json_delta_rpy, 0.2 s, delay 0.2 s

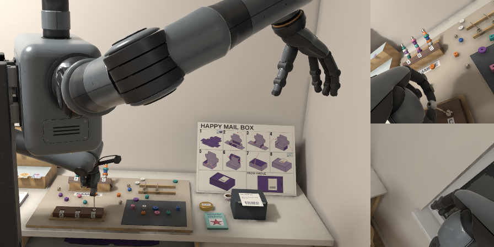R 498 -346 607, 0 0 -100, 100 0 0, 96, tips 17 -13 122, 29 106 123, 6 107 125, -18 107 121. L 198 318 99, -3 -9 -100, -12 -99 10, 1, tips 16 -34 107, 25 -60 109, 6 -45 64, -13 -42 57. Base. Camera -92 -1062 782, 40 87 -28, 91 -40 5

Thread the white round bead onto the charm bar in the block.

{"left": {"position": {"x": -0.1, "y": 0.0, "z": -25.2}, "grip": 0.00, "thumb": {"thumb_x": 0.4, "thumb_y": 1.6, "thumb_z": 1.1}, "index": {"index_x": -0.1, "index_y": -0.3, "index_z": 0.6}, "ring": {"ring_x": -0.2, "ring_y": -1.4, "ring_z": -1.3}}}
